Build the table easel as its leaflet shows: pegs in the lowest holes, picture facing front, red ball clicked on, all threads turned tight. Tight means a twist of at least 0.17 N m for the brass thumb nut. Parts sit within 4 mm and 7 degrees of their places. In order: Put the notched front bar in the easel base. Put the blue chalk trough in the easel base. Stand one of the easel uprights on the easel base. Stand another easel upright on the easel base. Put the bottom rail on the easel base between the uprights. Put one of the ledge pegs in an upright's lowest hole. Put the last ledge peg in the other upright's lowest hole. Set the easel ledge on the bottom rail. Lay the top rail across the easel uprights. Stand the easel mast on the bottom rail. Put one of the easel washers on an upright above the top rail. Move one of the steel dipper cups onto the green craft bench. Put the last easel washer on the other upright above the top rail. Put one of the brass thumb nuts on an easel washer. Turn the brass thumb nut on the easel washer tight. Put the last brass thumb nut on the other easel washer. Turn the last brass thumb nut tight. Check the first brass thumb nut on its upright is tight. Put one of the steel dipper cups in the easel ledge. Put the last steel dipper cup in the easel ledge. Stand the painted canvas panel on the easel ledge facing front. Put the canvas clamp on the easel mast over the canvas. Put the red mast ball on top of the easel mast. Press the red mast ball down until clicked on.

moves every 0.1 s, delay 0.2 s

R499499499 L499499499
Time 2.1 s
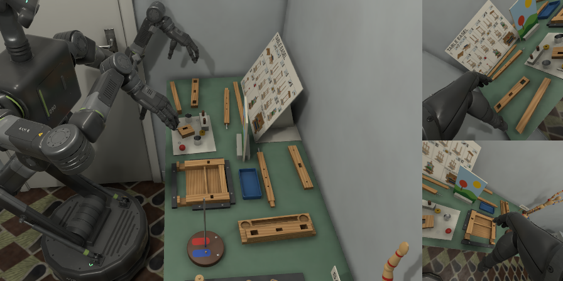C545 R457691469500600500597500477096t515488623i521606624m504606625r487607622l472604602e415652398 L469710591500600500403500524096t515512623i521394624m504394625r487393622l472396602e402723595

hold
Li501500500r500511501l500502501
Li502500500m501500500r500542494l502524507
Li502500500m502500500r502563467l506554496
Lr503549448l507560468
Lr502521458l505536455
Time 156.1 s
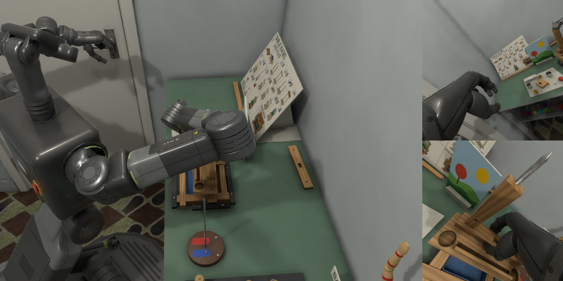C545 R499723457500600496600500507027t515525624i524567625m506568625r490543556l478542551e512640397 L404677541540591513414542471022t515472624i524434625m506435625r490460566l479461560e290660511

R501500499t500498500i500502500m500502500
Rt501495500i500505500m500505500r500499501l500499501
Rt500493500i500506500m500507500r500499502
Rt500495500i500505500m500505500r500498506l500499504
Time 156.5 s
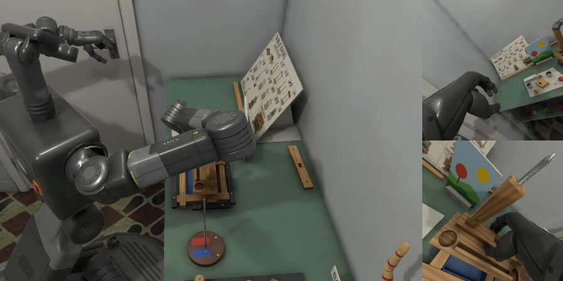C545 R499723457500600496600501507032t515523624i524570625m506570626r490543556l478542551e512640397 L404677541540591513414542471022t515472624i524434625m506435625r490460566l479461560e290660511

Rt500498500r500499504
Rl501499506
Rr500498503l500500503
R501497500r500498503l500500503
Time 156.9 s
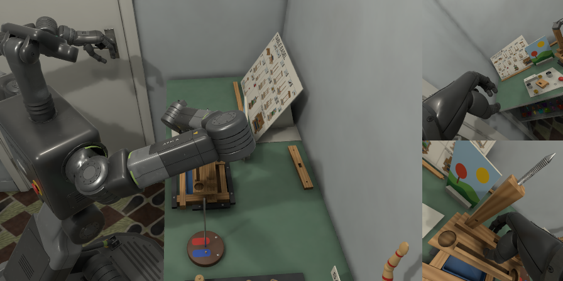C545 R499723456500600496600501507044t515517624i524576625m506576626r490541561l478540554e512640397 L404677541540591513414542471022t515472624i524434625m506435625r490460566l479461560e290660511

R501487500r500499503
R502475501t500498500i500503500m500503500l501499502
R509467503t500495500i500505500m500505500r500501501
R519468505501499499500t500498500i500502500m500502500r500501501
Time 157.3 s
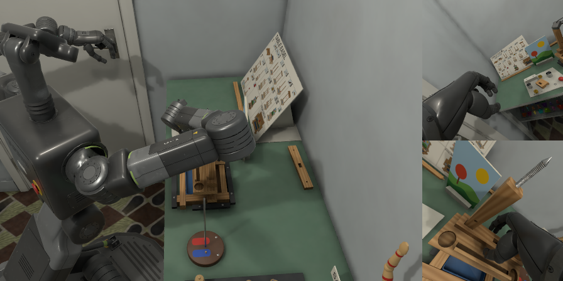C545 R499722457500600495600501507045t515517624i524576625m506576626r490539564l478540558e512640396 L404677541540591513414542471022t515472624i524434625m506435625r490460566l479461560e290660511

R534479508503497498500t500494500i500506500m500506500r500501501
R545491510504496498500t500490500i500511500m500510500e502502480
R552502512504497498500t500485500i500515500m500515500
R552508513503498499500t500483500i500516500m500517500
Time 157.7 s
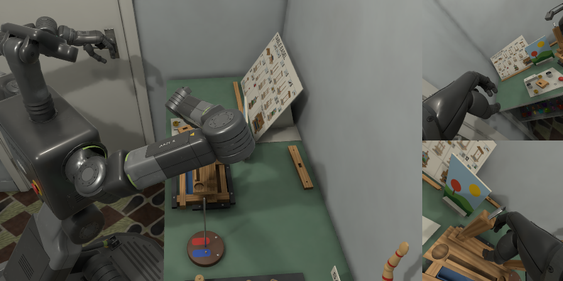C545 R506711459501600497600499508053t515513624i524581626m506581626r490540565l479539560e511636390 L404677541540591513414542471022t515472624i524434625m506435625r490460566l479461560e290660511

R551512514t500485499m500514499
R551514515501499499500
R551515515501499499500i500504499
R551517514i500503499
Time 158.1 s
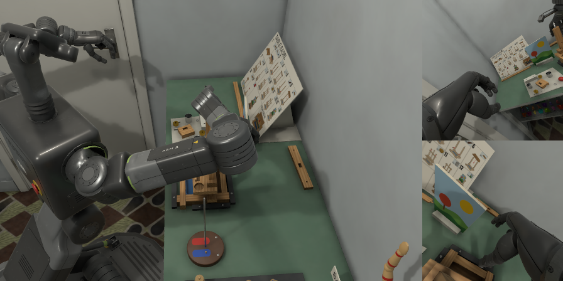C545 R526713464502600501599498511093t515493624i524601626m506601626r490540566l479539560e512639386 L404677541540591513414542471022t515472624i524434625m506435625r490460566l479461560e290660511

R550519513501499500500e503514515
R549521512
R547524511501499500500
R546526510
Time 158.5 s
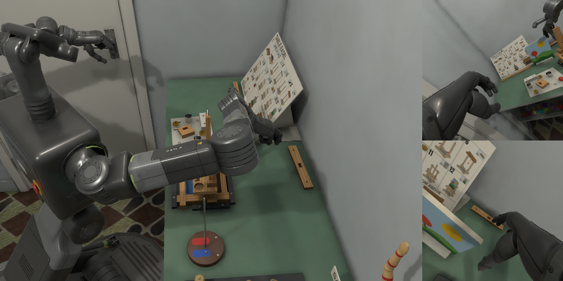C545 R546719470502600501599498513096t515489623i524604625m506604625r490540566l479539560e514645391 L404677541540591513414542471022t515472624i524434625m506435625r490460566l479461560e290660511

R545530509500500500500
R543532507499500501500
R537530506
R529525505
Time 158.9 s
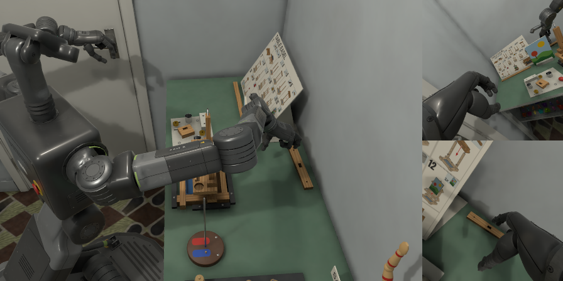C545 R564729474501600501599498513096t515489623i524604625m506604625r490540566l479539560e515653399 L404677541540591513414542471022t515472624i524434625m506435625r490460566l479461560e290660511

R517515503
hold
R501500500
hold
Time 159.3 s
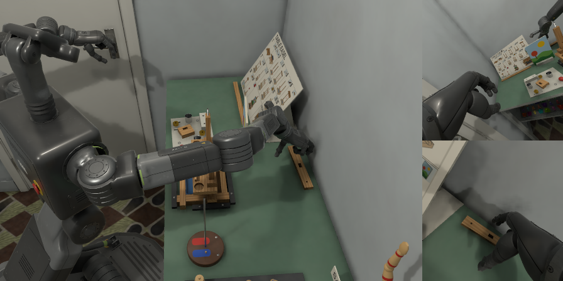C545 R576739476500600500599500514096t515489623i524604625m506604625r490540566l479539560e514663407 L404677541540591513414542471022t515472624i524434625m506435625r490460566l479461560e290660511

hold
R499511499500501500500
R499522499
R499527499
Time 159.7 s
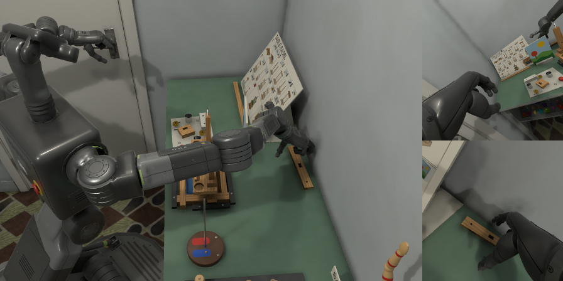C545 R576739476501600501599499514096t515489623i524604625m506604625r490540566l479539560e514663407 L404677541540591513414542471022t515472624i524434625m506435625r490460566l479461560e290660511

R500523499
R500518500
R500513499t500504501i500496501m500496501
R501507499t500508502i500495501
